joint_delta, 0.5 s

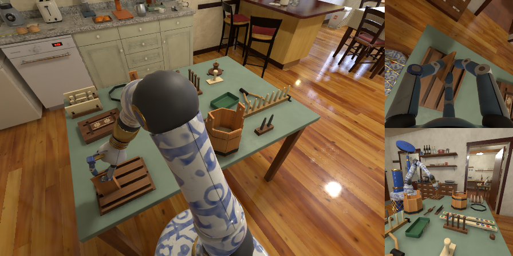R joints -19 23 -7 115 56 50 -29, 453 243 148, -2 61 -79, 100 1 -1, 23, tips 0 -19 147, 18 11 146, -17 10 147. Torso joints 505. Base. Camera 11 113 730, 61 -33 -72, -47 -88 0

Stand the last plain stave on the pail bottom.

R501505503503506494493484t500507500i493495500m506496500 B500500500
